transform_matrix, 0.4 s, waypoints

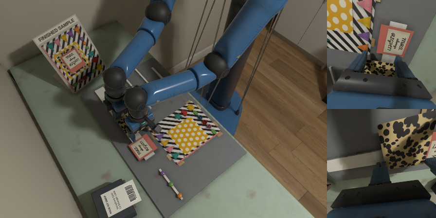R 626 40 850, 14 -2 -99, 0 100 -2, 2. L 585 163 851, 0 2 -100, 100 2 0, 76. Base. Camera 768 559 1692, -32 -43 -84, -81 59 0
right matrix: -0.990 0.000 0.138 0.626 -0.002 1.000 -0.019 0.040 -0.138 -0.019 -0.990 0.850; gripper: 0.002
left matrix: -0.015 1.000 0.001 0.585 1.000 0.015 0.016 0.163 0.016 0.001 -1.000 0.851; gripper: 0.076
base: 0.000 0.000 0.000

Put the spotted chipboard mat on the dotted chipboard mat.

right matrix: -0.990 -0.004 0.138 0.564 -0.004 1.000 -0.002 0.112 -0.138 -0.003 -0.990 0.853; gripper: 0.007
left matrix: 0.000 1.000 -0.001 0.525 1.000 0.000 0.001 0.225 0.001 -0.001 -1.000 0.852; gripper: 0.077
